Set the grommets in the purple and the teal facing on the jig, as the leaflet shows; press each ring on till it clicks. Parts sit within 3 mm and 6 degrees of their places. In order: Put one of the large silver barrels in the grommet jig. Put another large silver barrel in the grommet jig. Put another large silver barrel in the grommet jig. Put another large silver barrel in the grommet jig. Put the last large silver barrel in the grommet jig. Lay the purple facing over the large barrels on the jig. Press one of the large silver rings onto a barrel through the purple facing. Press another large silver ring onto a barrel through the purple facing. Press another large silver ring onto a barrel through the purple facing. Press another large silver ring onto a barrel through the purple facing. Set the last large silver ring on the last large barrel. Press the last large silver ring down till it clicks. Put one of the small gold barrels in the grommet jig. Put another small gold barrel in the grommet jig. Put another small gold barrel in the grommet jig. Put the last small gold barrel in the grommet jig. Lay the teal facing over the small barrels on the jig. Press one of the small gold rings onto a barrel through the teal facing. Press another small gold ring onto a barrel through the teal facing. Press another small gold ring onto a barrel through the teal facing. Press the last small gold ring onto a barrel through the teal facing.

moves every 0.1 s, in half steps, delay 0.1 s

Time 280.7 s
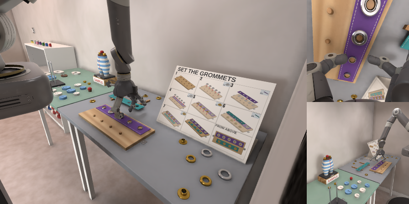C524 R470595425500600500541500591047t500463658i530625657m500534660r470624657e468437382

R546500469500466500500
R545500470500466500500
R545500470500466500500
R547500471500464500500
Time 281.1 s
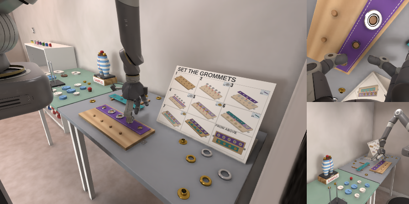C524 R481595418500600500515500599047t500463658i530625657m500534660r470625657e473439371

R547500471500464500500
R548502470500466500500
R548500470501466498500
R545500470501466498500
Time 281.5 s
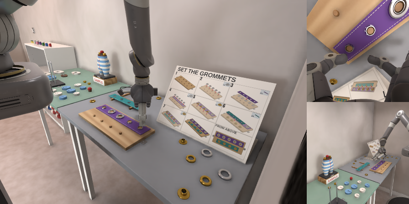C524 R490595412499600500491500600047t500463658i530625657m500534660r470625657e477441364

R545500470498464499500
R547500471498464499500
R547500471500466500500
R546500469500466500500e515518453
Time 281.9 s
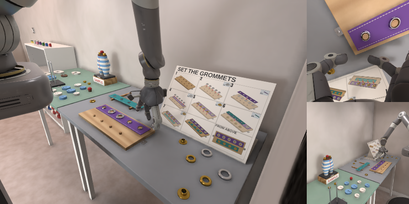C524 R500595406500600500463500593047t500463658i530625657m500534660r470625657e480443355

R545500470500466500500
R547500471500466500500
R547500471500464500500
R546500469500464500500
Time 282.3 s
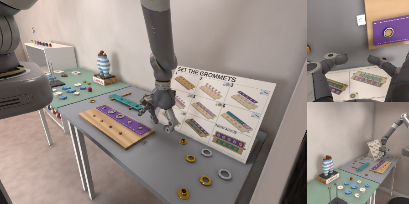C524 R511595399499600500437499578047t500463658i530625657m500534660r470625657e484449344

R546500469501468498500
R551500467499478497500
R558500464498488499500
R569500457500494500500
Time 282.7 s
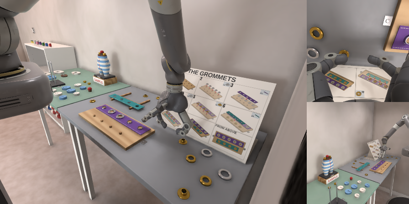C524 R523595391500600500422500563047t500463658i530625657m500534660r470625657e485452337

R581500448e510532462
R586500443e511536465
R582504446e512536475
R572510456e514538483
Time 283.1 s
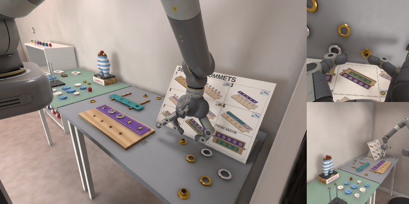C524 R538595381499600500421499561047t500463658i530625657m500534660r470625657e487458331

R559518462
R536522477
R515520490
R504512498
